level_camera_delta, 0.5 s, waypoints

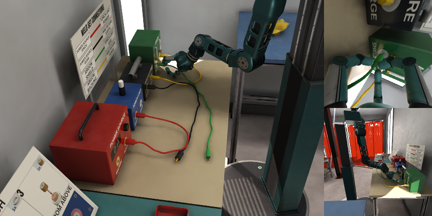R -34 891 1456, -81 38 44, -14 -86 49, 20, tips 0 -22 137, 8 5 132, -21 12 137. Base. Camera 943, -3 62 78, 100 5 0

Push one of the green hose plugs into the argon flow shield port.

R502499500500500500524t500491500i518511504m494503499 B500500500
